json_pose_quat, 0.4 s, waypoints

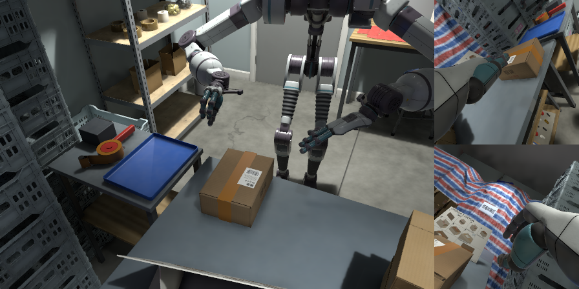R 691 -335 223, 85 3 -53, 53 2 85, 40, tips 21 28 153, 30 88 155, 6 88 154. L 708 122 149, 22 -15 -96, -53 81 -25, 35, tips 73 -128 92, 38 -177 120, 7 -190 126. Base. Camera 1673 34 913, -74 -26 -62, -29 96 -5
{"right": {"position": [0.691, -0.335, 0.223], "rotation": [0.338, 0.608, 0.628, 0.349], "gripper": 0.040, "thumb": [0.021, 0.028, 0.153], "index": [0.030, 0.088, 0.155], "middle": [0.006, 0.088, 0.154]}, "left": {"position": [0.708, 0.122, 0.149], "rotation": [0.083, -0.291, 0.947, -0.106], "gripper": 0.035, "thumb": [0.073, -0.128, 0.092], "index": [0.038, -0.177, 0.120], "middle": [0.007, -0.190, 0.126]}, "base": [0.000, 0.000, 0.000]}

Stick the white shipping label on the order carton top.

{"done": true}
